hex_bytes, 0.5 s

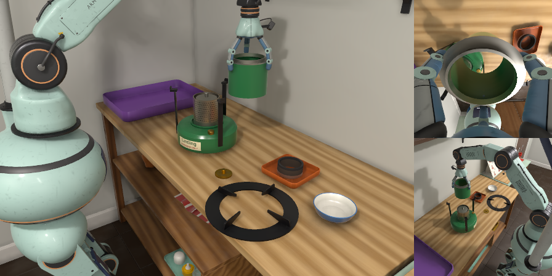R 135 281 1133, 1 100 0, 0 0 -100, 128, tips 0 -75 148, 60 37 147, -60 37 147. Base. Camera 593, -1 44 90, 100 1 0

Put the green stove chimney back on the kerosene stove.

2C164E75D80880B5D03468007F38017F080C802800800800800800800
